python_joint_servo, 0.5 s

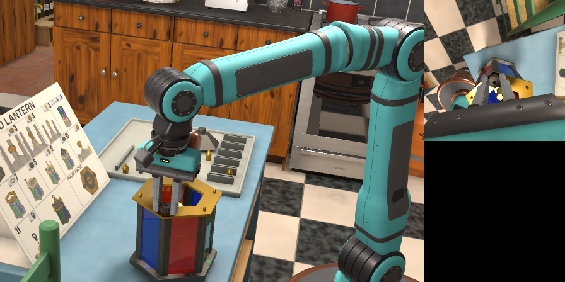R joints -19 3 98 0 79 135, 653 199 190, 0 0 -100, 90 -44 0, 24. Camera 789 1118 731, -21 -89 -39, -98 19 8
arm.servo_j([-0.323, 0.048, 1.705, -0.001, 1.383, 2.350])
arm.gripper.move(0.024)

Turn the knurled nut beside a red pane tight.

arm.servo_j([-0.323, 0.049, 1.704, -0.002, 1.385, 2.334])
arm.gripper.move(0.035)
